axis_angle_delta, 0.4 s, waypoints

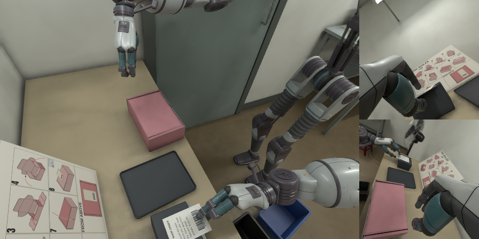R 853 -80 1032, 1 3 -100, 31 95 3, 26, tips 21 35 153, 30 81 154, 6 81 154. L 735 430 882, 84 11 -53, -53 -6 -85, 14, tips 21 -34 153, 23 -82 155, 8 -54 93. Base. Camera 892 565 1474, -24 -62 -75, -96 28 7

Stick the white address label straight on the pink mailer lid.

right position: 0.0 0.0 0.1; gripper: 2.6; thumb: 0.0 0.0 0.0; index: 0.0 0.0 0.0; middle: 0.0 0.0 0.0
left position: 0.7 0.1 0.0; rotation: -0.03 0.88 0.47 0.1; gripper: 1.4; thumb: 0.0 0.0 0.0; index: 0.0 -0.1 0.0; middle: 0.0 0.0 0.0
base: 0.0 0.0 0.0
